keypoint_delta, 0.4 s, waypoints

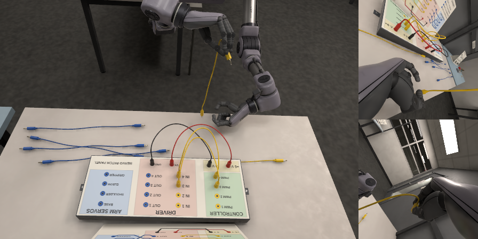R 146 421 573, 52 69 -51, 84 -52 15, 0, tips 15 39 124, 21 58 127, 5 49 122, -11 48 122, -28 49 109. L 169 754 621, -91 15 38, 27 -48 84, 9, tips 15 -29 109, 22 -64 110, 5 -43 74, -11 -40 66, -27 -37 59. Base. Camera 839, 3 79 61, 100 -4 0

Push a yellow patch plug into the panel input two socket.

R500523500500499500500499500t506523491i498475489m500500500r500500500l500500500 L513497494501499504499503497t500500500i500499500m500500499r500500500l500500500 B500500500
